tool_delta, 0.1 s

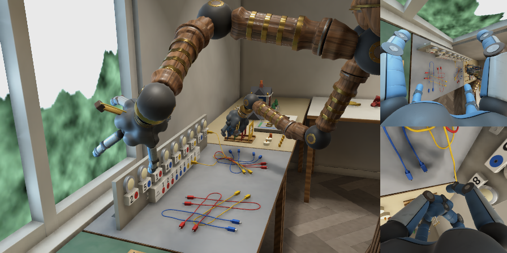R 199 632 1944, -38 77 52, -45 -64 62, 0, tips 0 19 150, 22 0 179, 0 -24 110, -23 0 179. L -170 308 956, -33 51 79, -47 -82 33, 195, tips 0 110 179, 110 0 179, 0 -110 179, -110 0 179. Base. Camera 747, -1 29 96, 100 3 0

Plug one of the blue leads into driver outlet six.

R492472500499481522500t500504496i500500500m500498504r500500500 L500500500 B500500500
